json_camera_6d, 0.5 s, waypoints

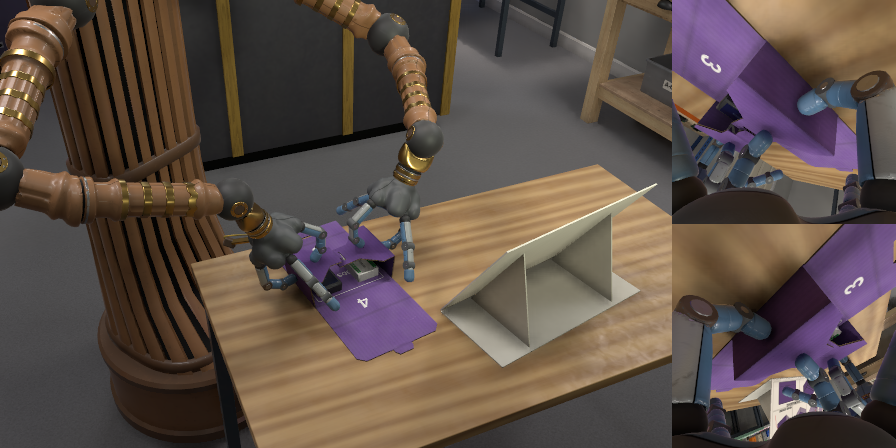R -68 102 1486, 47 53 71, 73 -68 3, 46, tips 0 -33 163, 146 0 157, 0 33 162, -146 0 158. L 78 55 1556, -41 85 32, 76 13 63, 48, tips 0 33 163, 146 0 157, 0 -34 163, -146 0 157. Base. Camera 1010, 0 -81 -59
{"right": {"position": [-0.068, 0.102, 1.486], "rotation": [-0.498, -0.506, 0.704, 0.732, -0.681, 0.029], "gripper": 0.046, "thumb": [0.000, -0.033, 0.163], "index": [0.146, 0.000, 0.157], "middle": [0.000, 0.033, 0.162], "ring": [-0.146, 0.000, 0.158]}, "left": {"position": [0.078, 0.055, 1.556], "rotation": [-0.500, -0.506, 0.703, 0.763, 0.127, 0.634], "gripper": 0.048, "thumb": [0.000, 0.033, 0.163], "index": [0.146, 0.000, 0.157], "middle": [0.000, -0.034, 0.163], "ring": [-0.146, 0.000, 0.157]}, "base": [0.000, 0.000, 0.000]}

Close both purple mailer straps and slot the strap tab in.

{"right": {"position": [-0.068, 0.104, 1.488], "rotation": [-0.498, -0.510, 0.702, 0.756, -0.652, 0.062], "gripper": 0.047, "thumb": [0.000, -0.033, 0.163], "index": [0.145, 0.000, 0.158], "middle": [0.000, 0.033, 0.163], "ring": [-0.145, 0.000, 0.158]}, "left": {"position": [0.078, 0.056, 1.556], "rotation": [-0.500, -0.506, 0.702, 0.763, 0.126, 0.634], "gripper": 0.047, "thumb": [0.000, 0.033, 0.163], "index": [0.145, 0.000, 0.158], "middle": [0.000, -0.034, 0.164], "ring": [-0.145, 0.000, 0.158]}, "base": [0.000, 0.000, 0.000]}
